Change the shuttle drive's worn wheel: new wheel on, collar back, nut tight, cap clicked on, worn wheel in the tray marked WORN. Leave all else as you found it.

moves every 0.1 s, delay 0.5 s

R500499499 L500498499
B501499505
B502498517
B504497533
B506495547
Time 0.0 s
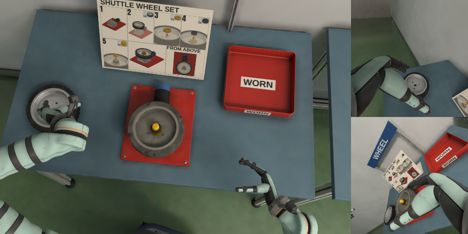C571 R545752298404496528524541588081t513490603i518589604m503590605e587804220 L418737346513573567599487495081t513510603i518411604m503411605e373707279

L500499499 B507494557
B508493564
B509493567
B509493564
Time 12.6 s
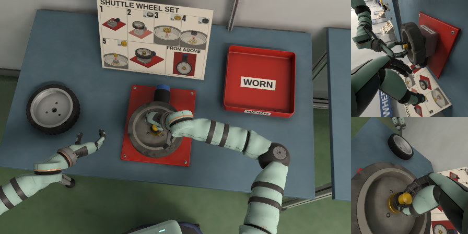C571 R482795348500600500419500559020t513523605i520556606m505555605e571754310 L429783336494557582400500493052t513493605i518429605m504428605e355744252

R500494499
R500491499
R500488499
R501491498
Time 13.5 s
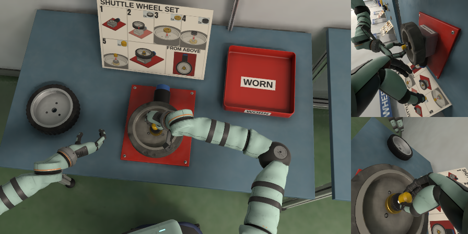C571 R482792348500600500419500559015t512526604i520555605m505552604e571752310 L429783336494557582400500493052t513493605i518429605m504428605e355744252

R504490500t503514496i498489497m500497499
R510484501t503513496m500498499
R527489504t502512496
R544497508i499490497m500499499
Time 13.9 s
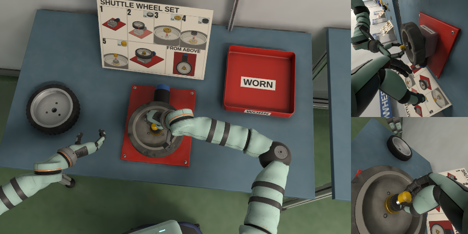C571 R482791348500600500419500559014t512526604i520556605m505551604e571752310 L429783337494557582400500493052t513493605i518429605m504428605e355744252

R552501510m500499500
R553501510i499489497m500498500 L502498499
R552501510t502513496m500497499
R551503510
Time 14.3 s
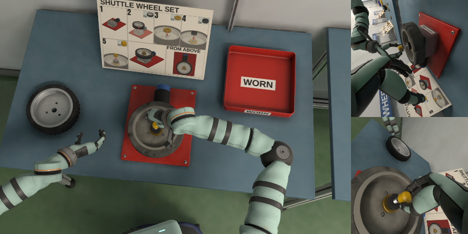C571 R484788348500600500419500559015t513526604i520556605m505551604e573750310 L428783336494557582400500493052t513493605i518429605m504428605e355744252

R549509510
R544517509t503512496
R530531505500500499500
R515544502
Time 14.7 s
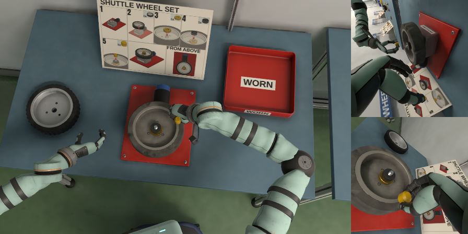C571 R505787352499600500419499559015t512526604i521556605m505552604e588749302 L429783336494557582400500493052t513493605i518429605m504428605e355744252

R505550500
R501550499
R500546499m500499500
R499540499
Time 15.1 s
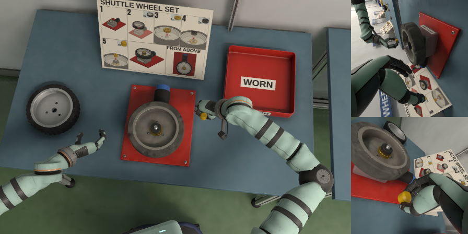C571 R527792357499600500419499559015t512526604i521556605m505552604e598750293 L429783336494557582400500493052t513493605i518429605m504428605e355744252

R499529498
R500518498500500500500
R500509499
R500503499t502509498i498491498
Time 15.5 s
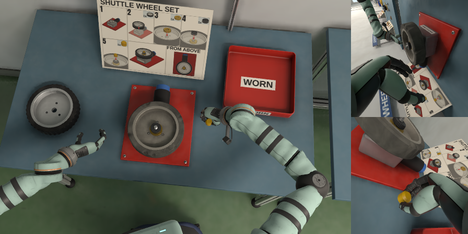C571 R531814358500600500419500559015t513526604i521556605m506551604e598761291 L429783337494557582400500493052t513493605i518429605m504428605e355744252

Rt501503500i499497500m500499500
R500499500t500499500i500501500m500501500
Ri500502500m500502500
Rt500499499i500503500m500503500
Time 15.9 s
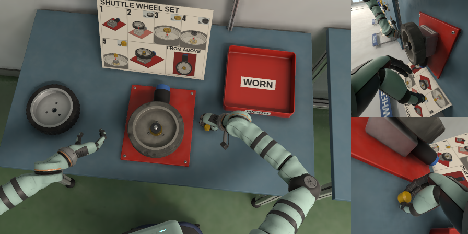C571 R531828358500600499419500559015t513526604i521556606m506552604e595769290 L429783337494557582400500493052t513493605i518429605m504428605e355744252

Rt500499500i500504500m500503500
Rt500495500i500507500m500507500
Rt500489501i500512500m500511501
R500499499t500487501i500512500
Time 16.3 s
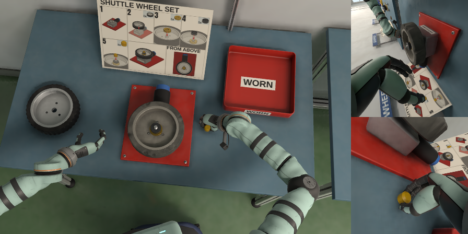C571 R531829358500600500419500559017t513524604i521556606m506552605e595770290 L429783336494557582400500493052t513493605i518429605m504428605e355744252

Rt500487500i499510499
Rt500489500i499501500
Rt500490499i500499500m500503500
Rm500504500
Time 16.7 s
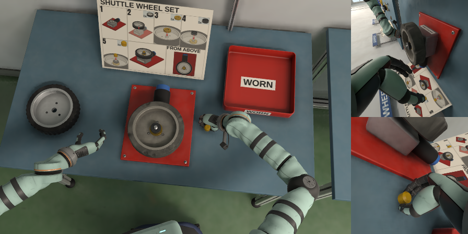C571 R531829358500600500419500559022t513523604i520558605m506556604e595770290 L429783336494557582400500493052t513493605i518429605m504428605e355744252

R501492499t500499500i500499500m500504500
R501479499m500502500
R500464499
R500454499t500502500i500501500m500501500
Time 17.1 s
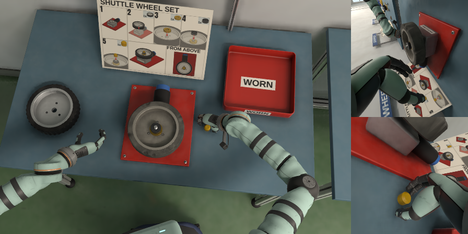C571 R530829358500600500419500559045t513510604i520570605m506565605e595769290 L429783336494557582400500493052t513493605i518429605m504428605e355744252

R500448499t500503500
R500445499m500502500
R495447498500502500500i500501500
R485451495500506500500
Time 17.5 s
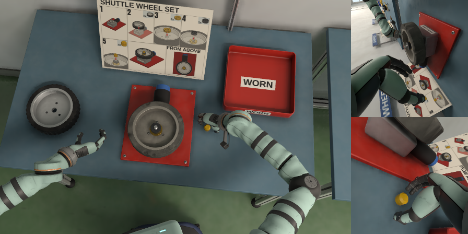C571 R531825358500600500419500559051t512505604i520568605m506568605e596767290 L429783337494557582400500493052t513493605i518429605m504428605e355744252

R471463493500510500500
R459480490500515500500
R452492489500517501500
R450496489500518501500
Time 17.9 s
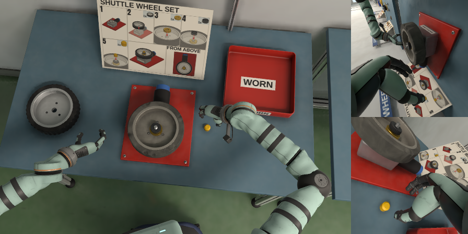C571 R531803358500600500419500559049t513508604i520569605m506569605e599756291 L429783336494557582400500493052t513493605i518429605m504428605e355744252

R450498488500519501500
R450498487500519501500
R453500488500517501500
R457504489500516501500
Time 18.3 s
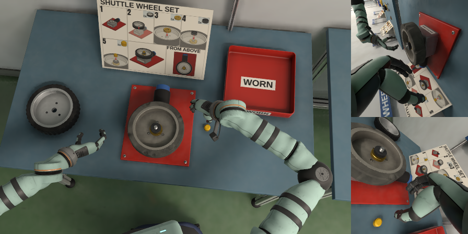C571 R519788355500600500429500571049t513508604i520569605m506570605e595748296 L429783336494557582400500493052t513493605i518429605m504428605e355744252

R469510492500512501500
R486516495
R498519498
R502518499
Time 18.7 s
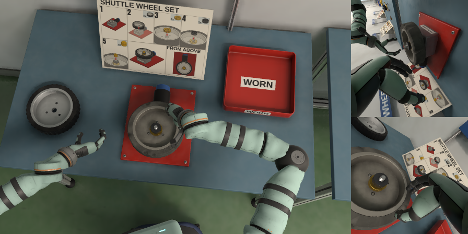C571 R496788351500600500452500588049t513508604i520569605m506570605e579747307 L429783337494557582400500493052t513493605i518429605m504428605e355744252

R502512499t500506500i500494500m500495500
R501505499t500512500i500489500m500489500
Rt500512500i500488500m500488500
Rt500502500i500498500m500498500
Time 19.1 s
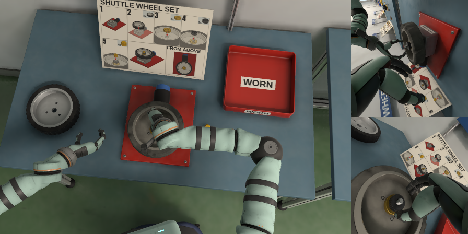C571 R482793348500600500467500594049t513508604i520569605m506570605e564749313 L428783337494557582400500493052t513493605i518429605m504428605e355744252

Rt501508499i499497499m500499499
Rt502521495i499492498m499493497
Rt503531489i498485496m499487495
R501498499500498500500t503530490
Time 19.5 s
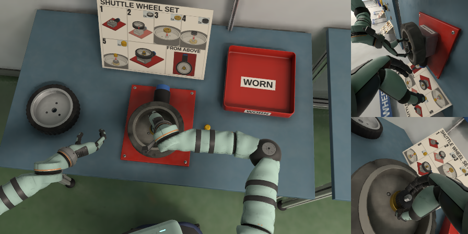C571 R482799348500600500467500594039t513513604i520564605m506565605e564753312 L429783337494557582400500493052t513493605i518429605m504428605e355744252

R501498500500495500500t504531489i498482495m500485495
R501498500500490500500
R501498499501485500500t504528491i499484496m500488496
R501498499501478500500t501522494i499488498m500491498
R501498498500471500500t500525492i499486497m500491497
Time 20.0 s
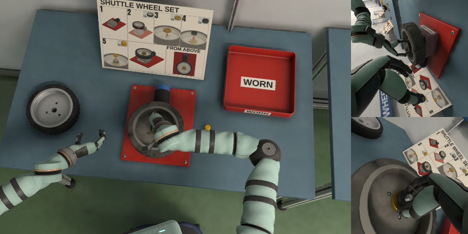C571 R482799348500600500467500594031t512518604i520561605m505561604e564753312 L429783336494557582400500493052t513493605i518429605m504428605e355744252

R500499498500465500500t497528490i499483495m500490496
R499499497500459500500t496530488i499480494m500489495
R499499497500457499500t494529489m501489496
R500499496500459500500t494528489m501489496e491510501
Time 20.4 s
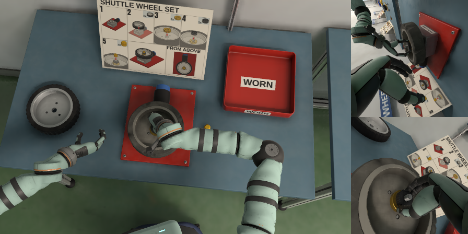C571 R483799348500600500453500588030t515518604i520561605m505559604e567753311 L429783337494557582400500493052t513493605i518429605m504428605e355744252

R501499497500462500500e486513502
R502500498500465500500i497481495m500485495
R502500498500474500500
R502499498500488499500t506528490
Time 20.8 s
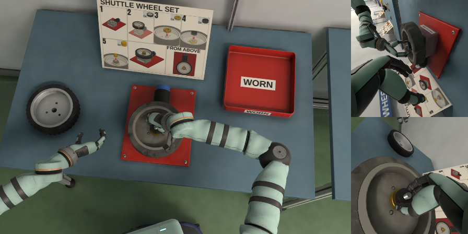C571 R483799348500600500416500554028t519520604i519563605m504558604e571754310 L429783337494557582400500493052t513493605i518429605m504428605e355744252

hold
hold
Rt505522493i498486496m499488496
Rt502508499i499495499m500496499
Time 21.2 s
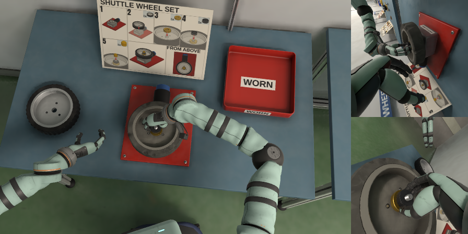C571 R482798348499600500400499498029t508520604i521561605m506561605e566758311 L428783336494557582400500493052t513493605i518429605m504428605e354744252

Rt500499500i500501500m500501500
Rt500499500i500501500
Rt500499500i500502500m500501500
Rt500498500i500502500m500502500
Rt501493500i500505500m500505500
Rt503491500i499508500m500508500
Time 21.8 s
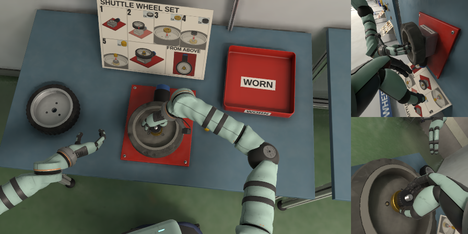C571 R482798348499600500401499488030t508519604i521562605m506562605e564758311 L428783337494557582400500493052t513493605i518429605m504428605e355744252

R502499499t504494500i499505500
Ri499501500m500502500
Rt502497500i500501500m500501500
R501497499500500499500t501492500i500506500m500505500
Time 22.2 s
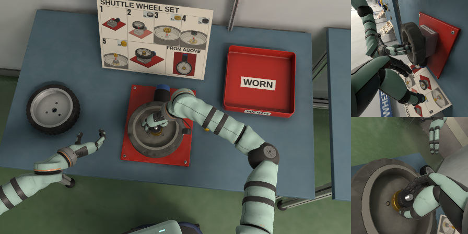C571 R482798348500600500401500488036t508517604i521565605m506565605e564758311 L429783336494557582400500493052t513493605i518429605m504428605e355744252

R501496499500500498500t501487500i500512500m500511500
R504494500501500495500t501484500i500516500m500516500
R507492500502500491500t500486499i500513499m500514500
R509492500502500489500t500492499
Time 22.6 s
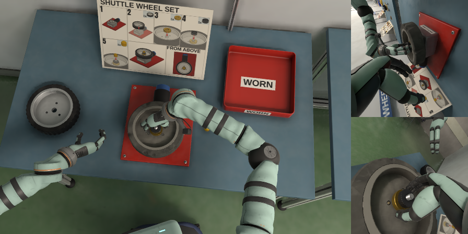C571 R483799348500600500401500488048t512510604i520570605m506571605e565758311 L429783337494557582400500493052t513493605i518429605m504428605e355744252

R509493499501500489500
R511495494501500493500
R514498490
R517498488
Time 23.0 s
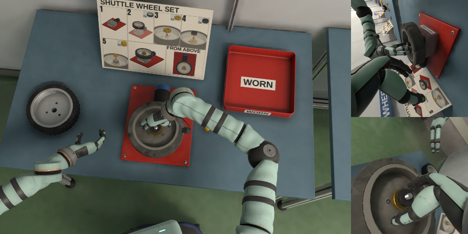C571 R484797348506600501401506488077t513495604i520584605m506584606e564756312 L429783337494557582400500493052t513493605i518429605m504428605e355744252

R519498488
R521499493m500492502
R521499501m499488503
R518499510m497486503
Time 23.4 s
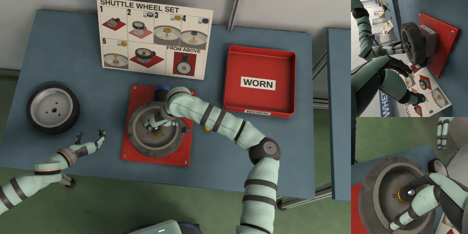C571 R488795347519598503403519488081t513490603i520589604m506591605e564750313 L428783337494557582400500493052t513493605i518429605m504428605e355744252

R513500517m496487502
R505500522m495492501
R497499522500501499500m497500500
R491498516m499504500
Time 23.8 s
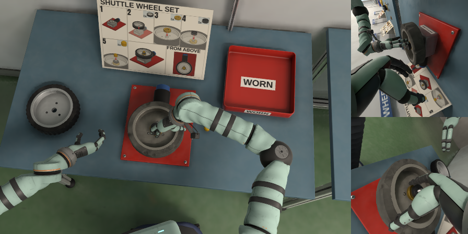C571 R495795343518598503403519487081t513490603i520589604m509598603e572750310 L428783336494557582400500493052t513493605i518429605m504428605e354744252

R487497511m500506500
R485497504m501504499
R483498497i500506498
R484498489i501509497
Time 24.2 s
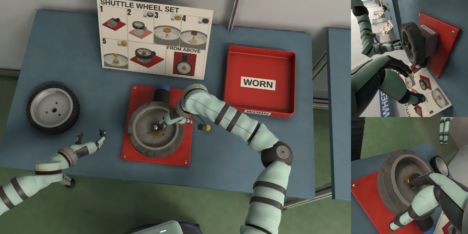C571 R500795351519598502403519487081t513490603i520589604m505584606e572750310 L429783337494557582400500493052t513493605i518429605m504428605e355744252

R487498481i503512496
R493498475i506512496
R500498470499498501500i510510497
R511497474i509501500
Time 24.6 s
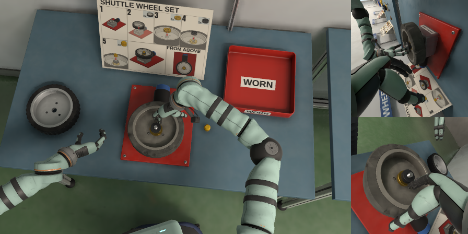C571 R495795355520598502403520488081t513490603i518581607m505589605e564750313 L429783337494557582400500493052t513493605i518429605m504428605e355744252

R517498483i505497501
R519499493i500495502m502491502
R519500502i498495502m500488503
R517500511m498487504
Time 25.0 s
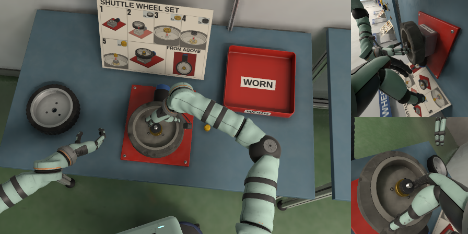C571 R489795349519598502402520489081t513490603i516596601m504591604e564749313 L428783337494558582400500493052t513493605i518429605m504428605e354744252

R513499517m496487503
R505499521m493490502
R497500521m495497500
R492499517m498504499
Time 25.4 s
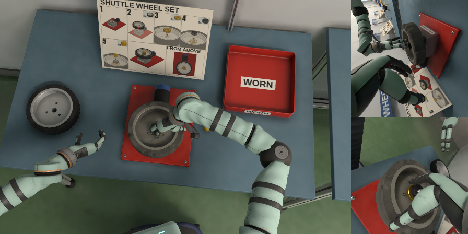C571 R495794343519598502403519488081t513490603i522590604m509598603e571750310 L429783336494557582400500493052t513493605i518429605m504428605e355744252

R488497511m500506499
R485497503i500504499m501506499
R483497497i500507498
R485498489i501510497
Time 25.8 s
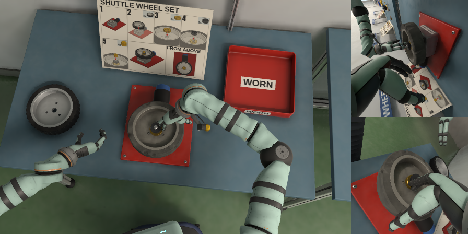C571 R499795351518598501403518487081t513490603i520587605m506583606e571750310 L429783337494557582400500493052t513493605i518429605m504428605e355744252

R488498481i503513496
R494498475i506512496
R501498471i509509497
R511497475i508500500
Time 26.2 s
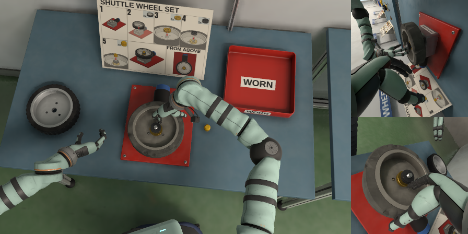C571 R494795355519598501403519488081t513490603i518581607m505589605e564750313 L429783337494557582400500493052t513493605i518429605m504428605e355744252

R516499483i504497501
R518499493i500495502m502491502
R519499502i498495502m501488503
R516499510m498486503
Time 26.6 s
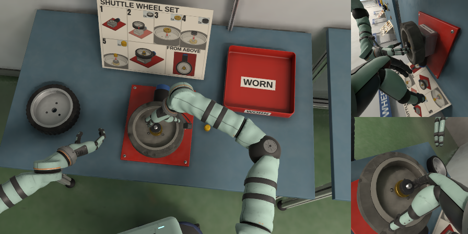C571 R489795349519598502402519489081t513490603i517596601m504591605e564749313 L428783337494557582400500493052t513493605i518429605m504428605e354744252

R512499516m496485503
R506500521m492488502
R499500524m490492502
R492500519m495501501
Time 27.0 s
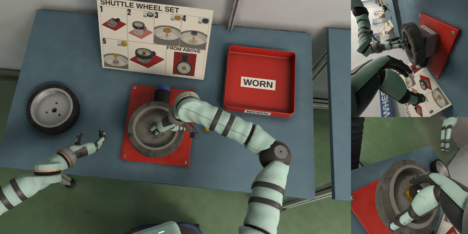C571 R495794343519598502403519488081t513490603i522592603m509598603e571750310 L429783336494557582400500493052t513493605i518429605m504428605e355744252

R487498513m499506500
R485497503i499505499m501507499
R484497495i499508498m501506499
R485497488i501510497m501503499
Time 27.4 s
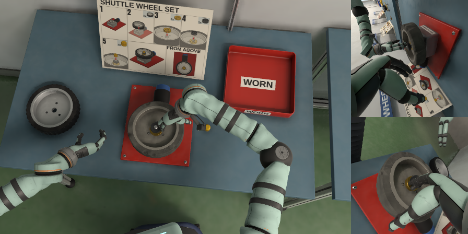C571 R499794350518598501403518487081t513490603i521587605m507582606e571750310 L429783336494557582400500493052t513493605i518429605m504428605e355744252

R488497481i502511496e500497500
R495497475i504509496
R503497473i507504498
R512498477i506500500
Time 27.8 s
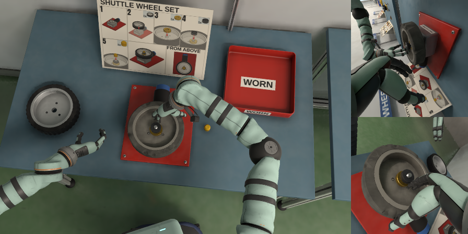C571 R494795356519598501403519488081t513490603i518582606m505587606e564750313 L429783337494557582400500493052t513493605i518429605m504428605e355744252

R517499483i505499501
R518499493i502498501m502491502
R518499502i500498501m501488503
R516499510m498486503
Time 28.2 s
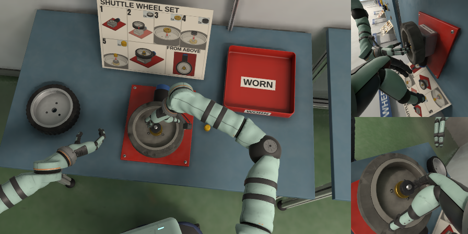C571 R489794349519598502402519489081t513490603i516595602m504591605e564748313 L428783337494557582400501493052t513493605i518429605m504428605e354744252

R513499516m496485503
R506499521m492487502
R499500524m490491502
R492500519m494498501
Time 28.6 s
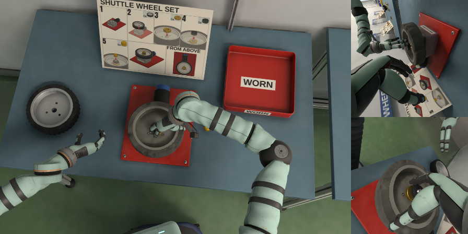C571 R495794343519598502403519488081t513490603i521591603m509599603e571748310 L429783336494557582400500493052t513493605i518429605m504428605e355744252

R487498512m499505500
R485497503i499505498m501507499
R484497496m502507499
R486497488i501509497
